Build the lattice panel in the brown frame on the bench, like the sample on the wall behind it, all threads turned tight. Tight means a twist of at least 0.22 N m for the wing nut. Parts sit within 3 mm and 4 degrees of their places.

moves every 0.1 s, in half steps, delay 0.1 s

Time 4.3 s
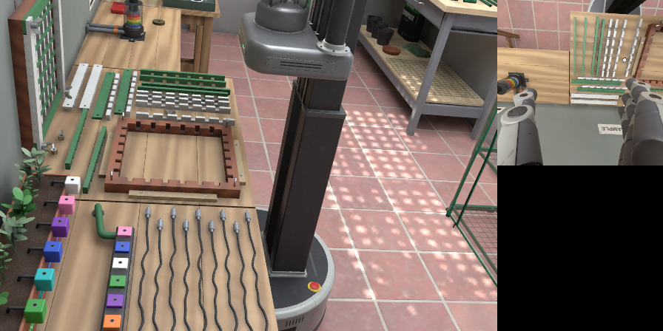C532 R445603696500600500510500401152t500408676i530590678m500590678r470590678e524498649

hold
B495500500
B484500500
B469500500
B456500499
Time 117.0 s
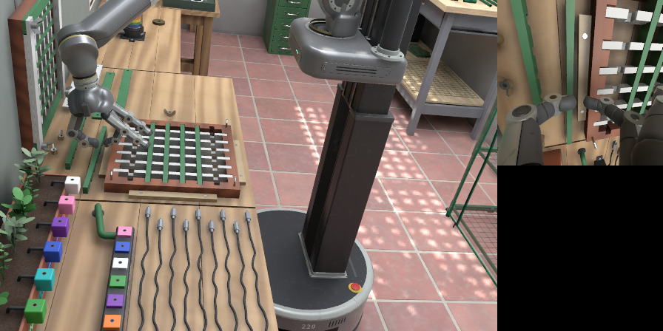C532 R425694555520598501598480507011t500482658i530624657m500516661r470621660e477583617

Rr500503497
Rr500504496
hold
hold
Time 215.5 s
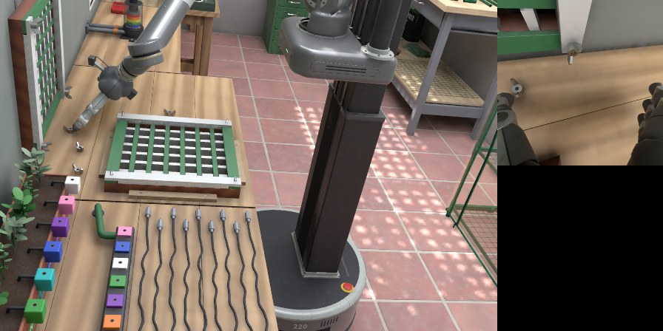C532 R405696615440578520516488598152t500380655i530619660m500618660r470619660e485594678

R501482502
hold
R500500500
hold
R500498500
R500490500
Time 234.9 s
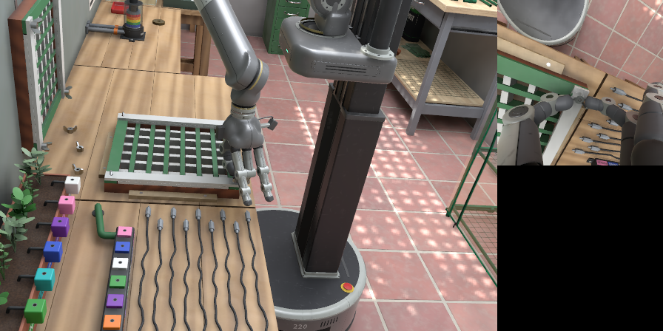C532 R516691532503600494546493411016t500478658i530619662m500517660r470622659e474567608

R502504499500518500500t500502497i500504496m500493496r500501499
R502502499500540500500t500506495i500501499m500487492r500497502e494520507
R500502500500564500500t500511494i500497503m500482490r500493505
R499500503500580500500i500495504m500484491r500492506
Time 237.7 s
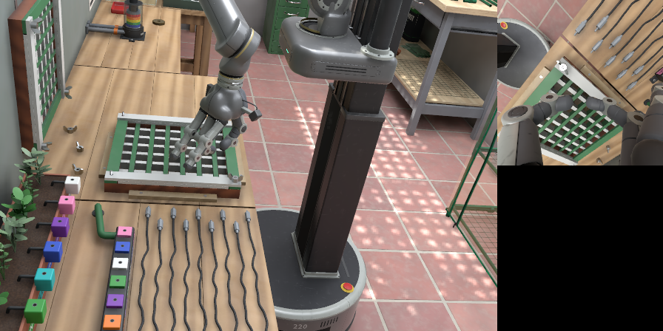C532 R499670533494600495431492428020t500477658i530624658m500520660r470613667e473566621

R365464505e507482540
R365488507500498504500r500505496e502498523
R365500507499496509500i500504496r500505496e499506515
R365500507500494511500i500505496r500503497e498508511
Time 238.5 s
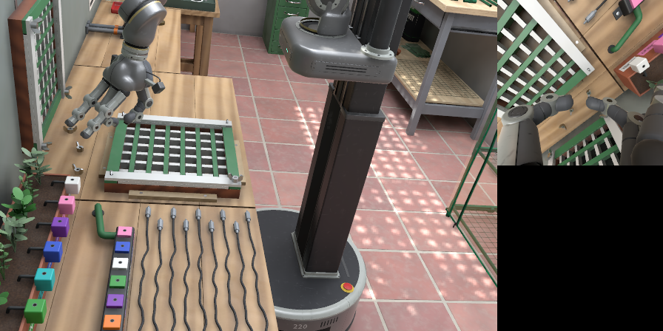C532 R438663536483598492439483423020t500477658i530625657m500520660r470622660e474564632

R391516506497492514500e493526492
R416532505498494511500e491538493
R451550502498496507500
R482566498498498505500
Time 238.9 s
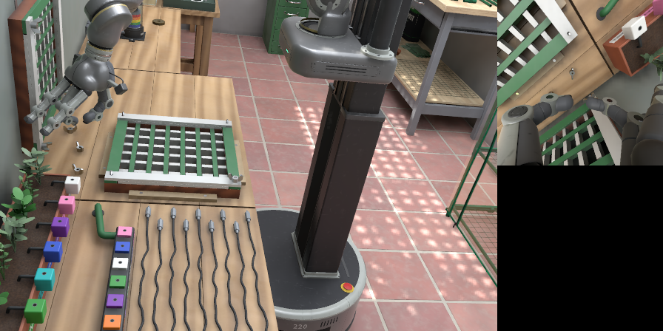C532 R416668537476597489445477420020t500477658i530625657m500520660r470622660e472570631

R499574496
R502574499
R502572499e494544490
R502568499e495546493
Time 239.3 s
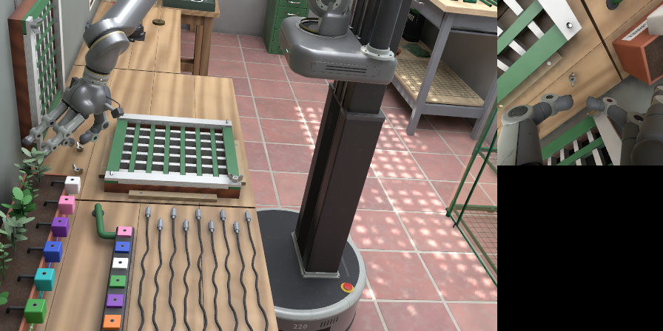C532 R415684537475596488446476419020t500477658i530625657m500520660r470622660e470579628

R502552499e497534493
R502534499e498524494
R502516499500500500500
hold
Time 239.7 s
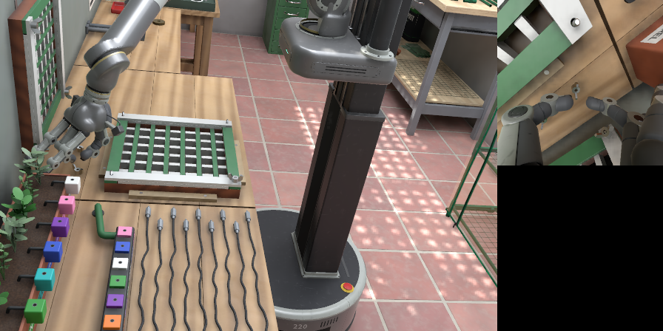C532 R415695537475596488446476419020t500477658i530625657m500520660r470622660e470587627

hold
hold
R500498500508508503500
R499498498519516505500
R502500495533528507500
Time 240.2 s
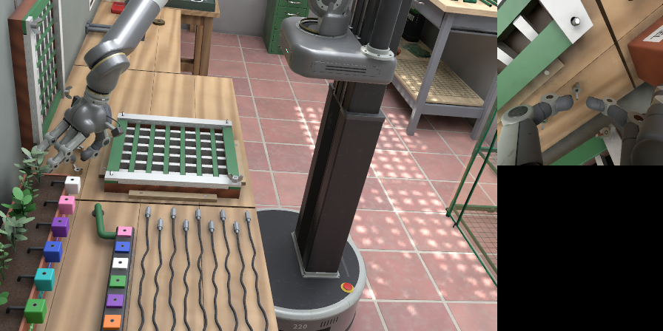C532 R415695537474596491444477420020t500477658i530625657m500520660r470622660e470586625

R502500493542538508500e516502369
R502498493537534507500
R500500496526524505500
R500498500514514503500
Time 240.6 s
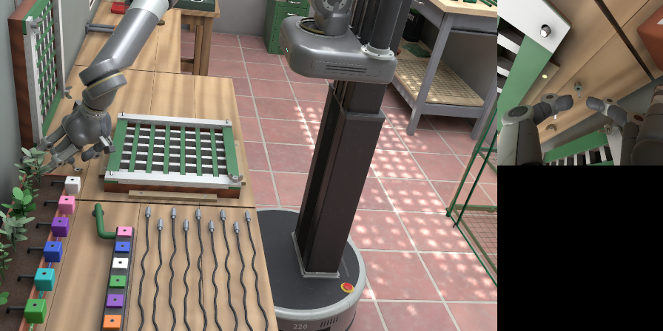C532 R415695537471593522427494432020t500477658i530625657m500520660r470622660e472586602

R502498499
hold
hold
R500506500
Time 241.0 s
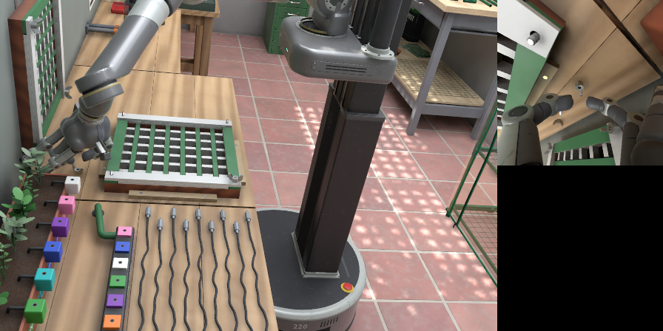C532 R415694537471591530423497436020t500477658i530625657m500520660r470622660e474587595

R500514500
R500526500
R500530500
R500528500
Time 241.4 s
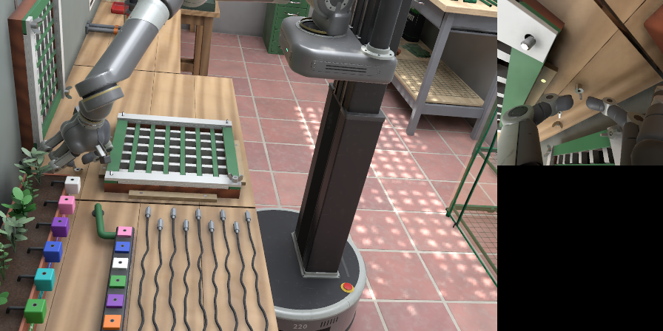C532 R415698536471591530423497436020t500477658i530625657m500520660r470622660e475589594

R500518500
R500508500
hold
hold
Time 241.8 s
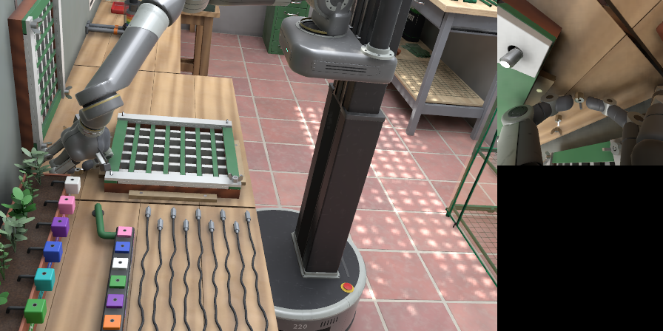C532 R415702537471591530423497436020t500477658i530625657m500520660r470622660e475592593

Rt500504500m500496500r500503497
Rt500505500
Rt500505500m500496500
Rt500504500m500495500
Rt500503500
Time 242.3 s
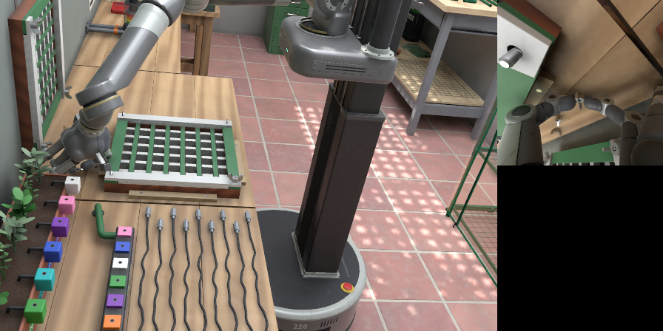C532 R415702536471591530423497436012t500481658i530625657m500516660r470621660e475592593

Rt500503500m500495500
Rt500500499i500499501m500499499r500503497
Rt500501498i500496504m500497498r500501499
Ri500493506r500498502
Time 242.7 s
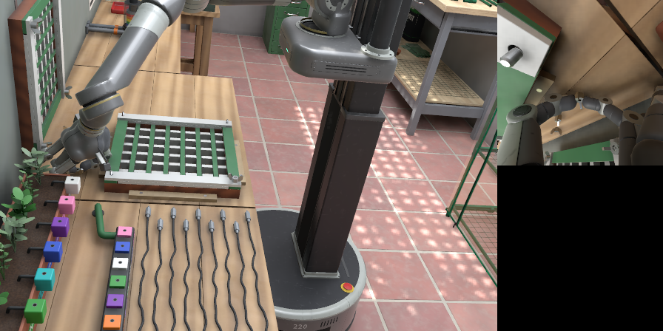C532 R415702536471591530423497436009t500482658i530625657m500514660r470621660e475592593

R500492500t500503499i500493506m500496499r500497502
R500486500i500495504r500497502
R501490502r500498502
Ri500499500m500496498r500495504
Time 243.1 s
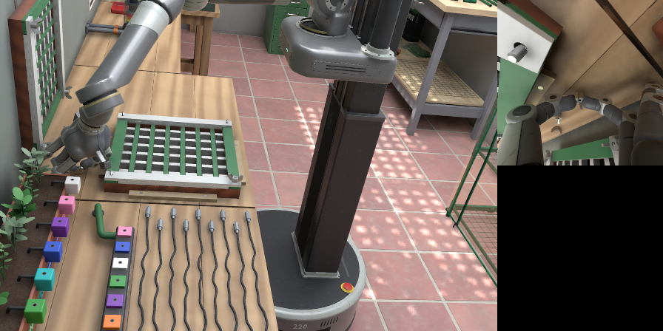C532 R415700536471591530423497436009t500482658i530615665m500514660r470617664e475591594

hold
Rr500497502
R500496500
R500480500e497494510
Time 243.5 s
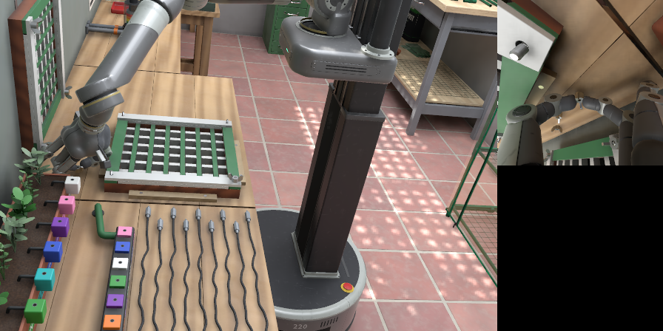C532 R415700537471591530423497436009t500482658i530610669m500514660r470612667e475590594

R500462500r500498501
R509440501
R523426500t500502499r500497502
R555440503r500497502
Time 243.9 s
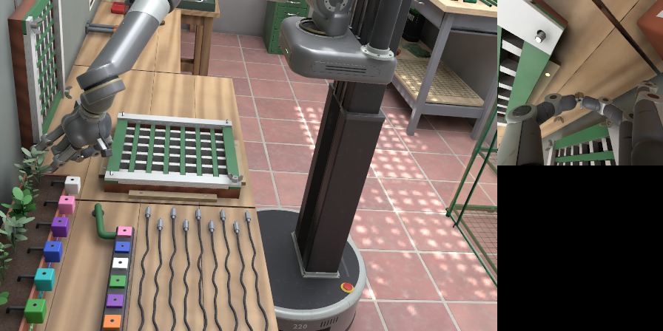C532 R416690536471591529423496436009t500482658i530609669m500514660r470611668e474585596

R583466504e499452526
R603486505e499468524
R611496504501500497500
R603500501501494497500
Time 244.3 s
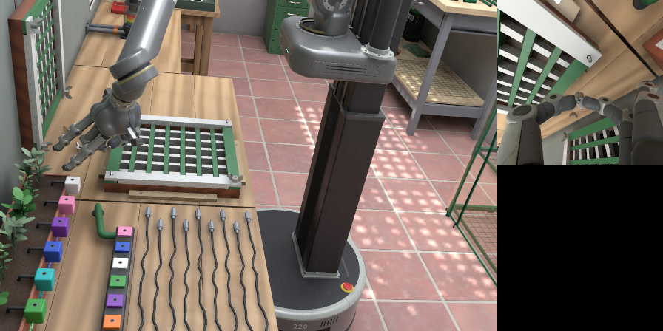C532 R436683537471591529424496436009t500482658i530609669m500514660r470608669e474574602

R585500499501484497500
R557502493501468497500e501486508
R529500487502454499500e500490511
R511500483500446500500
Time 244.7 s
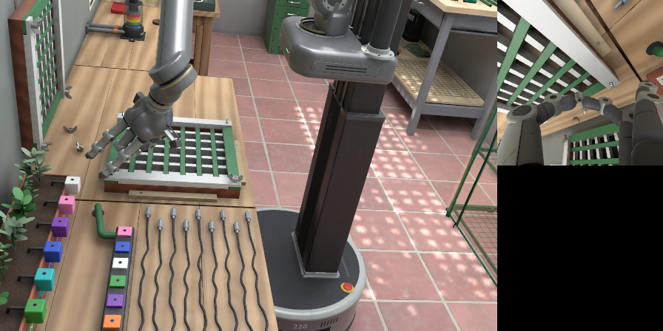C532 R452683536466591524437497422008t500482658i530609669m500514660r470608669e475568604

R505500481499444498500
R504500481499442498500
R501500480499442498500e498490529
R497500480500444500500e496496529
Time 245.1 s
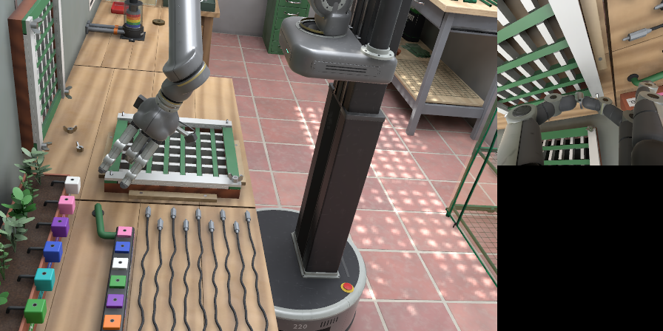C532 R453683531460591507477497403008t500482658i530609669m500514660r470608669e475565608

R486500480500450500500e496500527
R462502478500464500500
R438506479499480498500
R442514482497490499500
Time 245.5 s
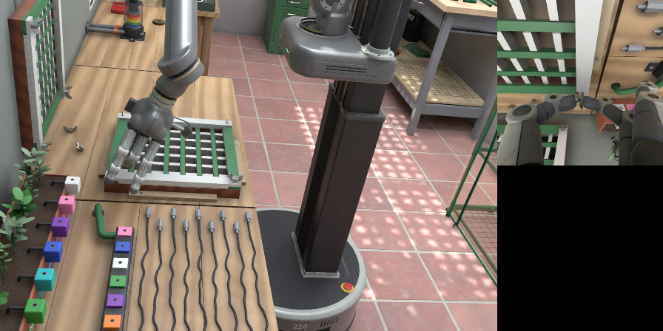C532 R447683526460591494510498401008t500482658i530609669m500514660r470608669e474564612

R459518488498498501500
R481510495
R495502498
hold
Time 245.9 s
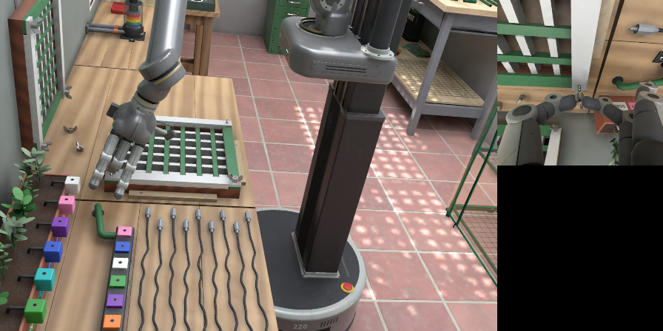C532 R439686524460591493512497401008t500482658i530609669m500514660r470608669e473568611

hold
R500504500
R500510500
R500512500
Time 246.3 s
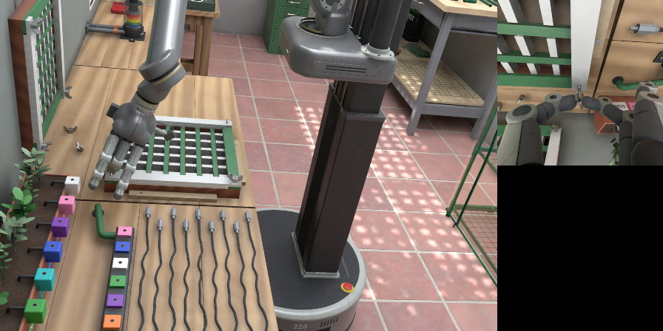C532 R439687524460591492512497401008t500482658i530609669m500514660r470608669e473569611

R500510500
R500508500
R501508502e497512503
R500510500
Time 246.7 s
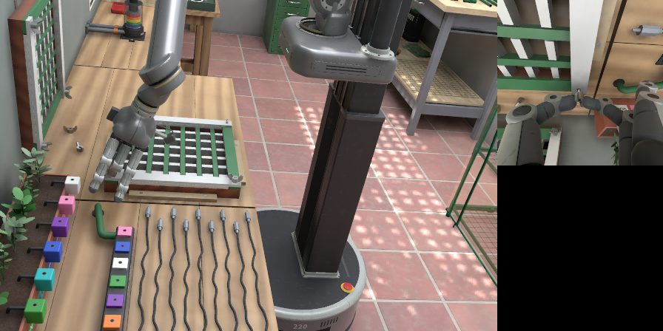C532 R439689524460591492512497401008t500482658i530609669m500514660r470608669e473570611

R498508501
R498504501
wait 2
R500500500t500501500i500503498m500498499
R502496499t500500501i500501500m500499500
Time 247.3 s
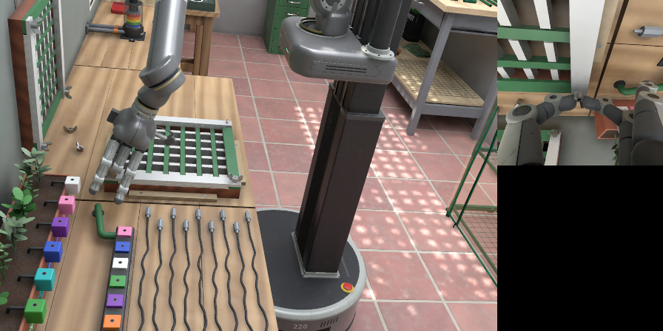C532 R439690524460591492512497401008t500482658i530609669m500514660r470608669e472572611

R500488500501500491500t500498500m500502500
R500480500502500482500t500497500m500503500
R498478501503500473500t500494499i500503498m500507500r500503498
R496482500503500469500t500486501i500509494m500515500r500509493
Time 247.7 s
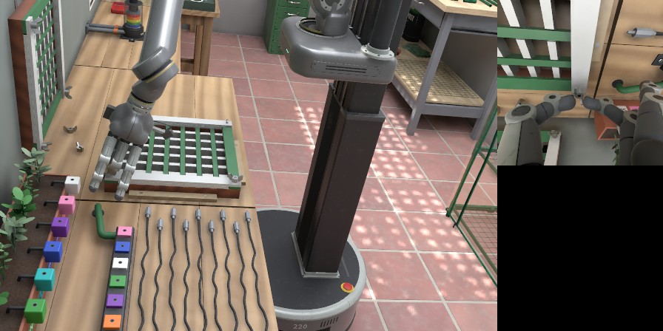C532 R439687524468595493512497401012t500480658i530610669m500515660r470608669e472571612

R496488500502500467500t500482503i500511491m500521505r500512491
R497494499503498469500t500482510i500507494m500522512r500512491
R497498499501482476500t500484512i500505496m500516512r500508494
R498500501501468485500t500490509i500505496r500505496e494526502
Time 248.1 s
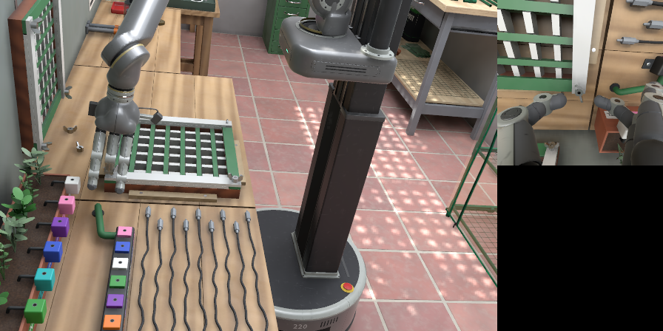C532 R439685524492600495514496401053t500462664i530616664m500538668r470621660e472574613

R498498501500462489500
R499500498503464490500t500497502i500505495
R505500485502478495500t500497501i500504496r500501499
R514502471t500500499i500504496
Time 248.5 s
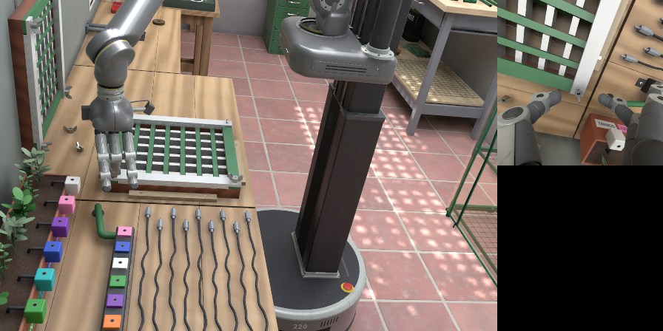C532 R439685523501600495539495408066t500454672i530621661m500543673r470624658e471578612

R517506478
R521512492500498500500
R535510495500492500500
R549504488500486500500
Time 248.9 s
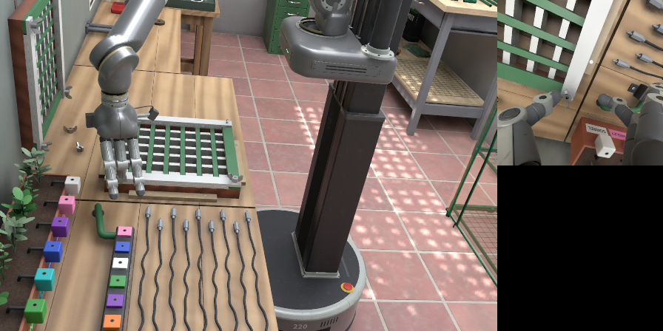C532 R444686519502600496541495409066t500454671i530620661m500543673r470625657e472579609

R541500467500482500500e504502483
R521500453500482500500t500502500e506514466
R493500453499482498500
R469500465500482500500t500504500
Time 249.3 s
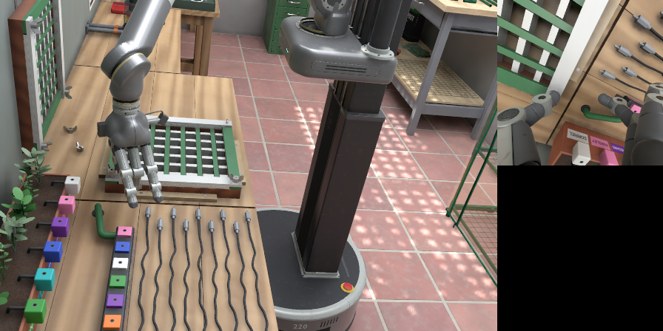C532 R451687512503600496553495415067t500453671i530621661m500543673r470625657e472579604

R451498491498480501500
R450500519498480501500
R467502547500482500500
R491502559500482500500t500498500
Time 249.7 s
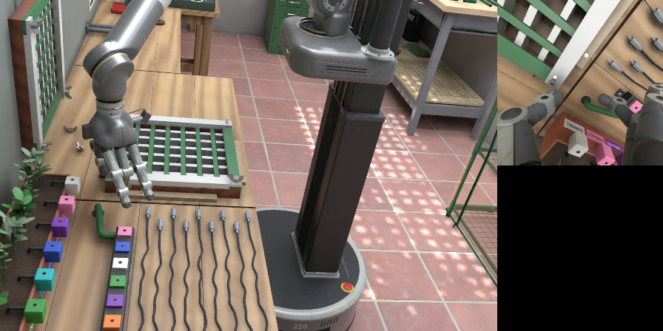C532 R442687512503600496565495424062t500458670i530621661m500543673r470625657e473582600

R521500554500482500500t500497500e490486557
R544498541500482500500t500496501
R555500515500482500500
R556500489500484500500t500498500
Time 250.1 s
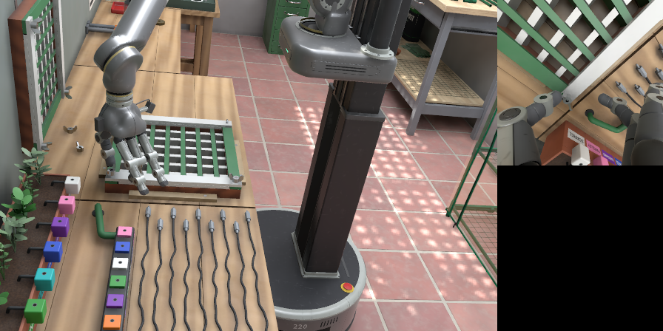C532 R447687522504600496575495434065t500454671i530621661m500543673r470625657e471578611

R538500466502484499500
R516500453502482499500
R487500456499482498500t500503499e505522457
R460500464498480501500t500503500e505524468
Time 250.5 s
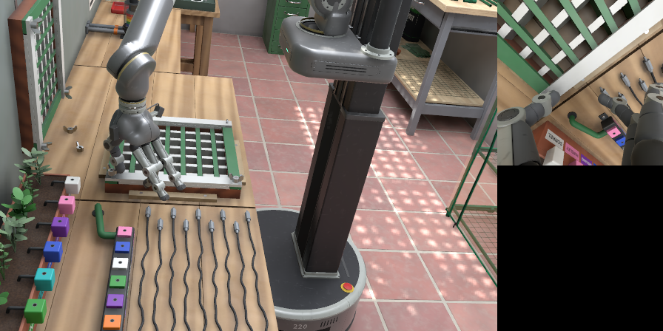C532 R454687516504600498583495444068t500452671i530621661m500543673r470625657e472577606

R449502496500480500500
R449500524500480500500t500501500
R467500549498482501500t500499500
R491500561498482501500t500498500
